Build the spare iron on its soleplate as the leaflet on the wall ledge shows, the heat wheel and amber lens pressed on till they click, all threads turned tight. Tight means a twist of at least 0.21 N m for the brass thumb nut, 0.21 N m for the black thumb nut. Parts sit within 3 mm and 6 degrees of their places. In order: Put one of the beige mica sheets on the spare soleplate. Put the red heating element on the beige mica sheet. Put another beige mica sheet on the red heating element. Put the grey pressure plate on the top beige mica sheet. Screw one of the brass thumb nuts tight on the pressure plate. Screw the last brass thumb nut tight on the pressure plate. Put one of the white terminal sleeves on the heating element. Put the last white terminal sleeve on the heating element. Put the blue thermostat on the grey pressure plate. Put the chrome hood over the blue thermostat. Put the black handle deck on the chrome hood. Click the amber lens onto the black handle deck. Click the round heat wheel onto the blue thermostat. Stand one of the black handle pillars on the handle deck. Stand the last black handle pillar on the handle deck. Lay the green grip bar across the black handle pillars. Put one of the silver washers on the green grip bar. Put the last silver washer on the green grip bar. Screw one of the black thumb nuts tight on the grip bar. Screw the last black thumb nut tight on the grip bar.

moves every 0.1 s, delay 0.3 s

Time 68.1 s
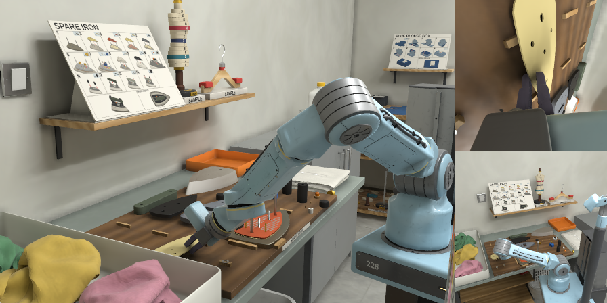C512 R476619518437569536440428535007e550528458

R502478498511500520500
R505472494511500520500
R511463487511500518500
R518455477509499515500
R523451471507499512500
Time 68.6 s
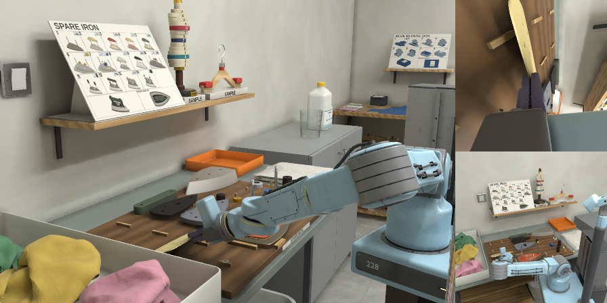C512 R477610517421541546465409521001e562552439

R525451470506499511500
R526452470506499510500
R526453469505499510500
R524462471505499509500
R520477476504500507500
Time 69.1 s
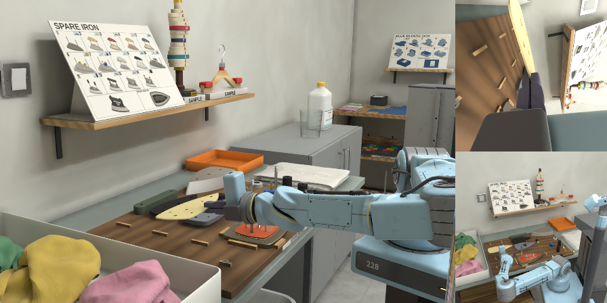C512 R488586504413513548488401507001e588563425

R513489483502500504500
R505496493
hold
hold
R500501500
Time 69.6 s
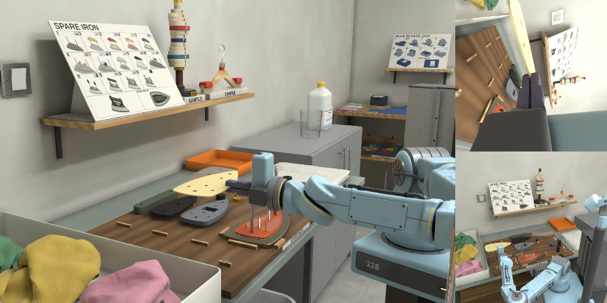C512 R498571491412500548500400500001e610568421

hold
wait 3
B497500500
B489497500
R501500500 B477493499
B464491499
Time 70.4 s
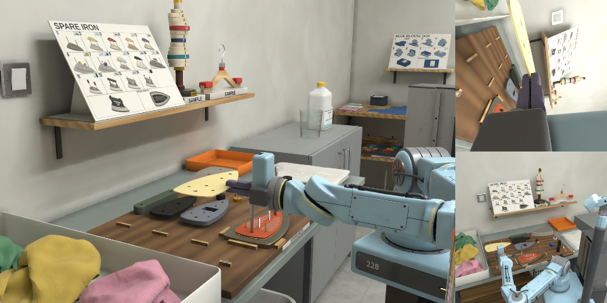C512 R498572491412500548500400500001e611568421

B454488499
B447486498
B442485498
B438483498
B438483498
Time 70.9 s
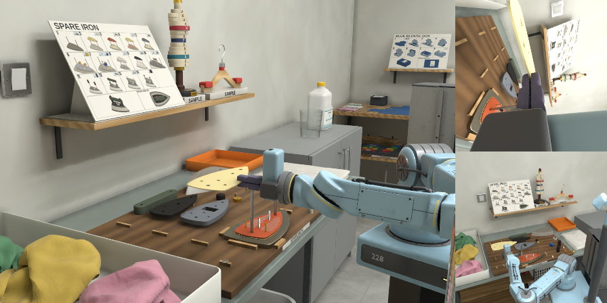C512 R506572504412500548500400500001e618569434

B441485498
R500500500 B448486499
B456487499
B465491499
B475494499
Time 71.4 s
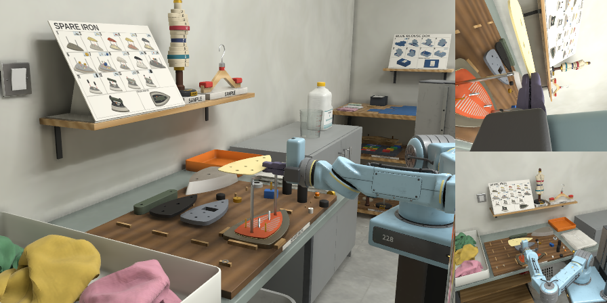C512 R521572532413500549500400500001e634569464

B488496499
hold
hold
hold
hold
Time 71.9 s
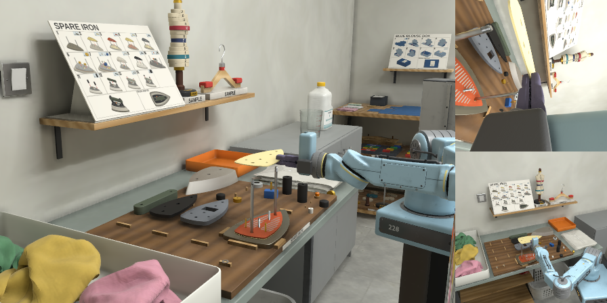C512 R531572551413500549500400500001e643569479

hold
R500503499
R500508499
R500514499500499500500
R500517500
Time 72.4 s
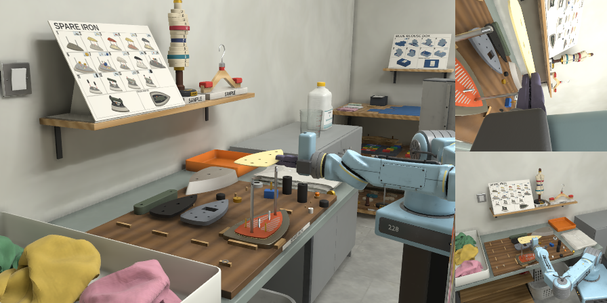C512 R531572551413500549500400500001e642569479

R501512500
hold
hold
hold
hold
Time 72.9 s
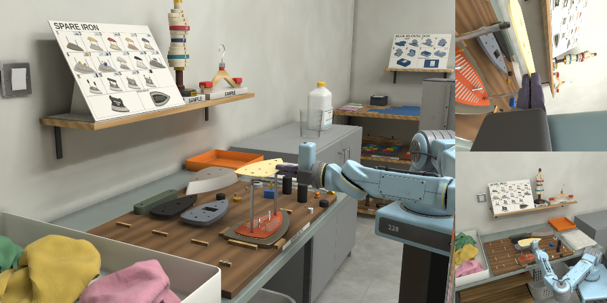C512 R531578550412500548500400500001e643575479

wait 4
R499500500
R499499499
hold
hold
hold
R501501500
R501504500
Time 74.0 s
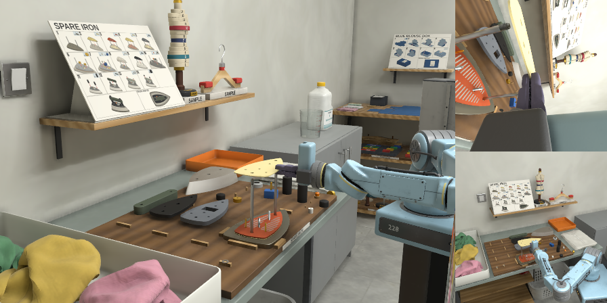C512 R531578550412500548500400500001e643574479

R501505499500501501500
R501505499
R501506499
R500506500
R500505500
R500505500
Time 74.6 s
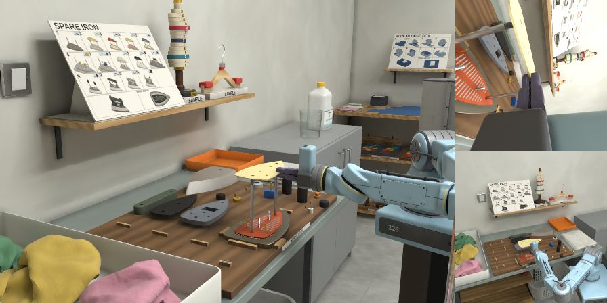C512 R531580550413500549501400500001e644577479

R500505500
R500506500
R500506500
R500505500
R500505500
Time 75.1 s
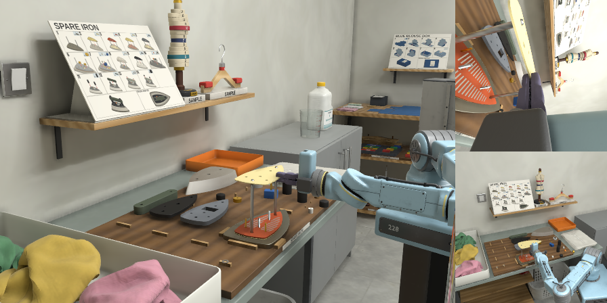C512 R531583550413500549501400500001e644581479

R500505500
hold
R500499500
hold
hold
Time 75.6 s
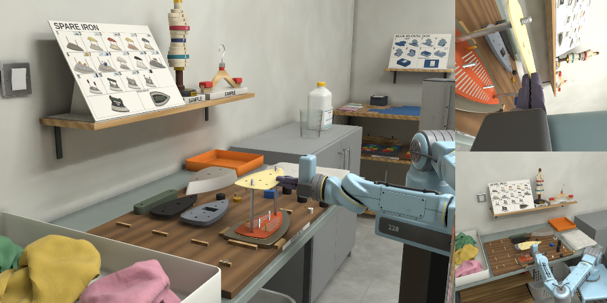C512 R531586550413499549501400499001e644584479

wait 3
R499500498
hold
R500501498
R501501499
hold
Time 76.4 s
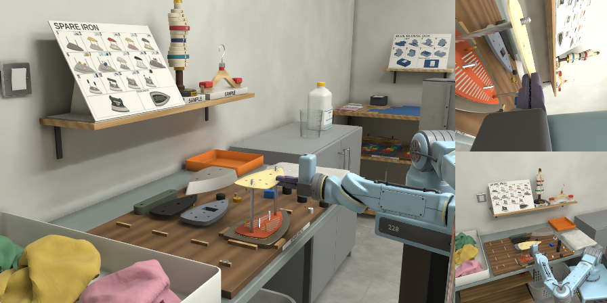C512 R531586550413499549501400500001e644583479

R502500500
R501500501
R501501502
R500501502
R499500501
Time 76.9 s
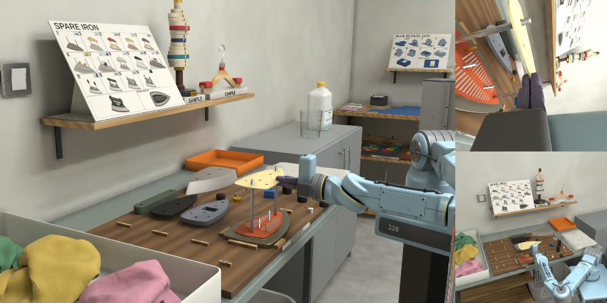C512 R531586549413499549501400500001e644584479

R498499499
R498500498
R500500498
hold
hold
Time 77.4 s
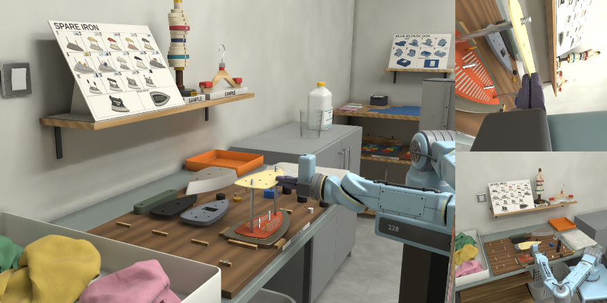C512 R531586550413500549500400500001e643583479

R501500500
hold
hold
R500500500
hold
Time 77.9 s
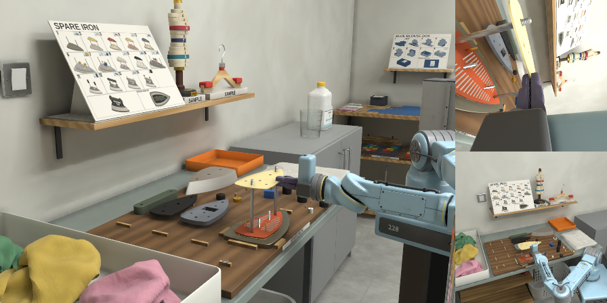C512 R531586550413500549500400500001e644583479

hold
hold
hold
R500500501
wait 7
R500511500499500499500
R500521500498500498500
R500526500499500497500
R500526500499500497500
R500526500498500497500
R500525500498500497500
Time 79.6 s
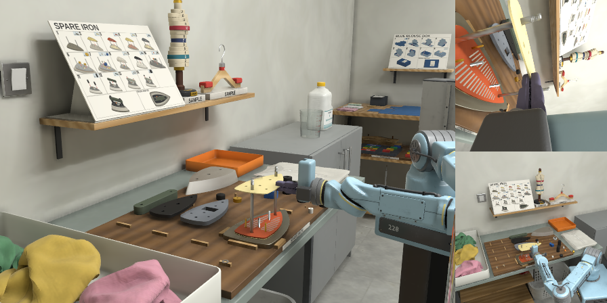C512 R531589550413501549499400501001e644585480

R500526501499500497500
R500526500499500497500
R500524500498500497500
R500521500498500498500
R500514500
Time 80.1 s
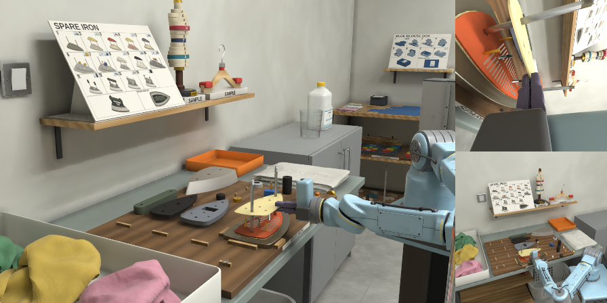C512 R531605550413508549493400504001e644591481

R500506500500500499510
R500501500500500499506
hold
hold
R500500500
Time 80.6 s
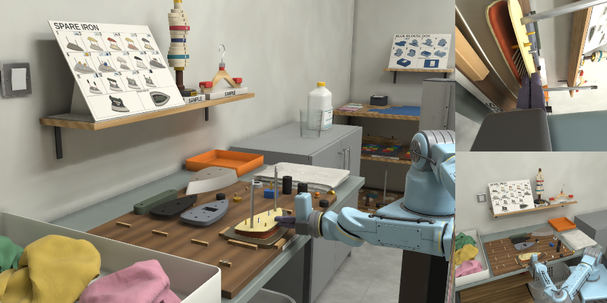C512 R531614550414512549490401507001e643595481

R503500499
R506499497
R508499495
R508499495
R509498495
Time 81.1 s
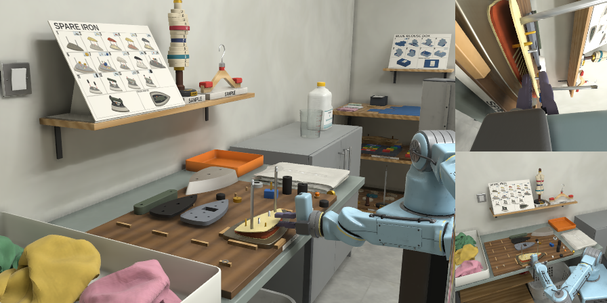C512 R532614549414512549490401507012e644595481

R509498495
R506499497
hold
hold
hold
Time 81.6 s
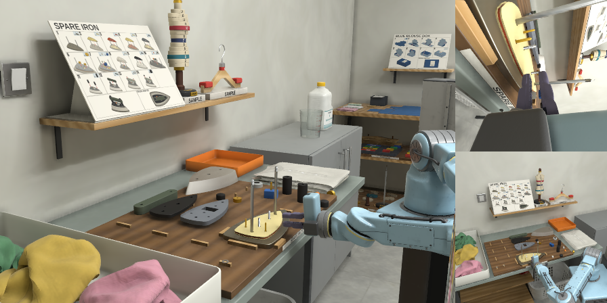C512 R537613547414512549490401507012e650594481

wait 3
R500482500
R499465500
R496465504497500495500
R491472507494500490500
R488474508493500487500e471419504
R487478509493500486503e470424512
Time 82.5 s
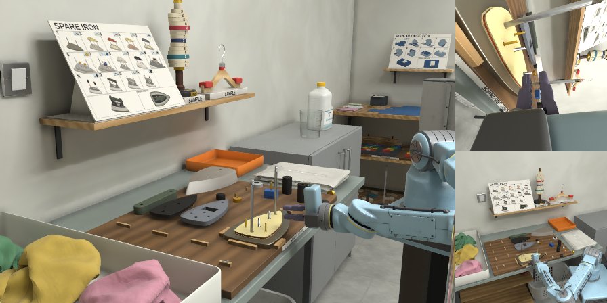C512 R537606547414512549490401507012e650587480

R483485512492500486500
R480492515492500486500
R479494514492500485500
R481494514492500485500
R482496513492500486500
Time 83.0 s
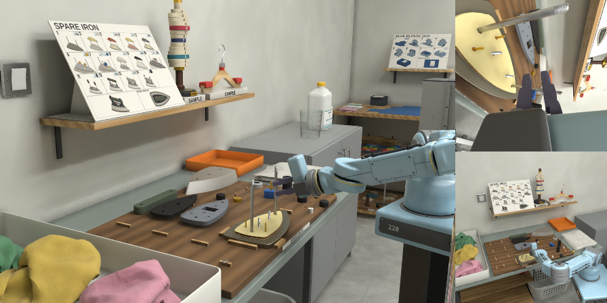C512 R530593552419538546467407519015e633544484

R483498512493500487500
R484498511493500488500
R484498511493500488500
R484498511493500489500
R484499511493500489500
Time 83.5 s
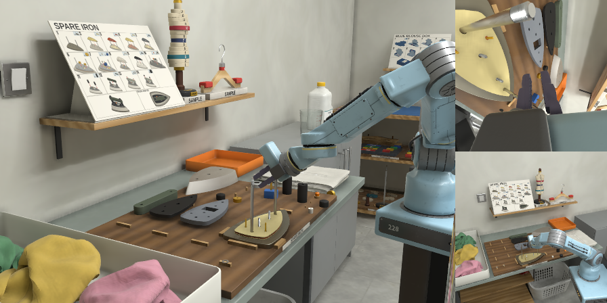C512 R519590559433563538445423531015e612510509

R484500511494500489500e475484554
R484501510494500489500e477492547
R485502510493500489500e478497542
R485501511493500489500e479500536
R482505513493500487500e474507534
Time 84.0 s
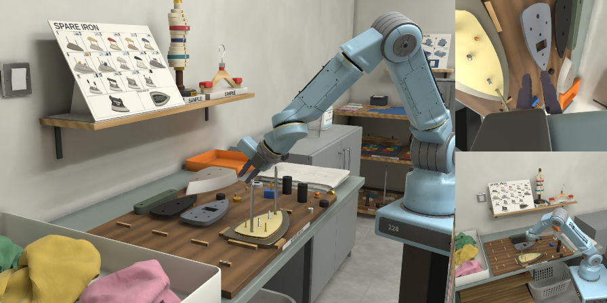C512 R511589565447579530432438539015e597494541

R476514516490499483500e464519534
R472520520488499481500
R473531519489500481500
R476542518491500483500
R480545514492500487500
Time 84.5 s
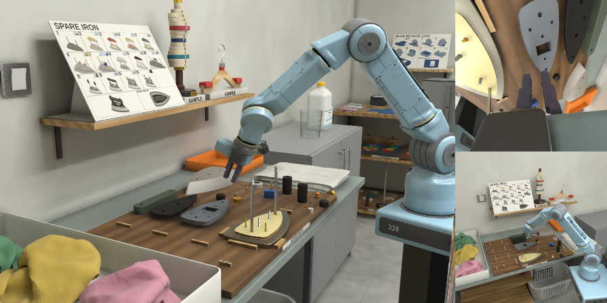C512 R500592573470594517419466547015e582498561

R486536511494500490500
R493520506497500495500
R497508502
R500501499500500500500
hold
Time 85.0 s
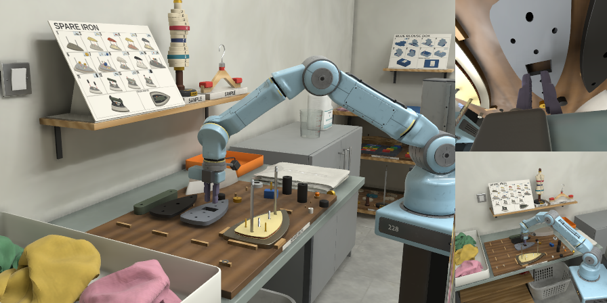C512 R489612582498600501413498550015e560521576

R500500500
hold
hold
hold
R500503501
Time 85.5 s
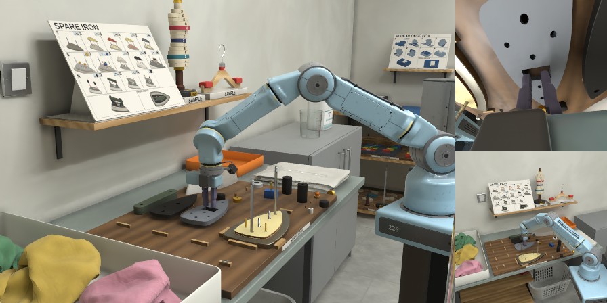C512 R488614582500600500413500550015e559524577

R499507502
R499511501
R500512500
R501509499
R501505499500499500521
R502502499
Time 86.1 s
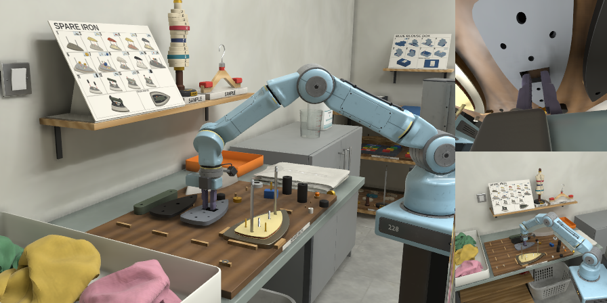C512 R487616583500600500413500550015e558525577

hold
hold
hold
hold
hold
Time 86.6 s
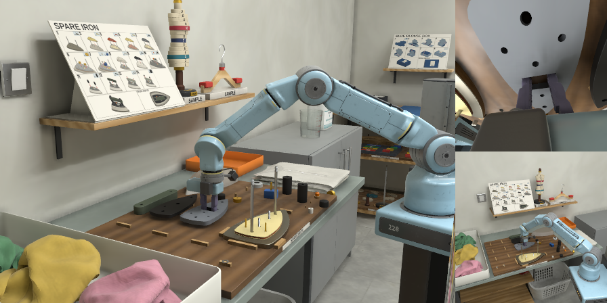C512 R488619582500600500413500549024e558526577

hold
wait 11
R499483501
R502467499
R516455488
R531456477499501501500
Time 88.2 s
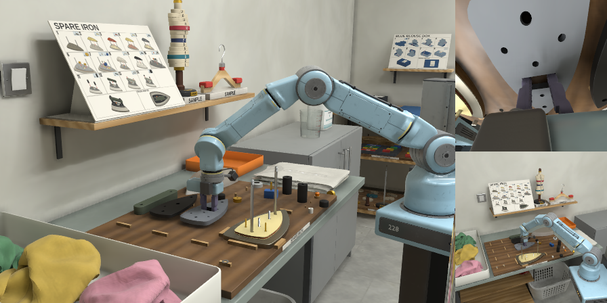C512 R488619583500600500413500549024e558526577

R534456476
R531455480
R528455482
R527455480
R527456480
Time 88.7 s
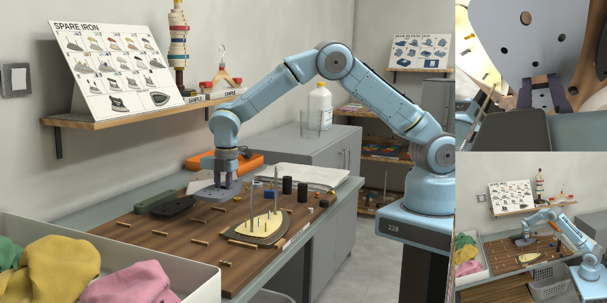C512 R500598574500600500413500550024e569509573

R527460479
R526474478500500500500
R524489480
R514497487
hold
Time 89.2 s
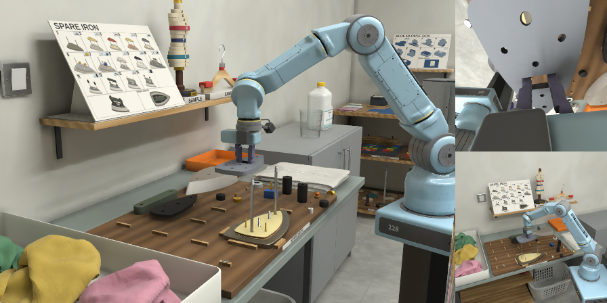C512 R515578563500600500413500550024e586492569

hold
R500496501
hold
hold
hold
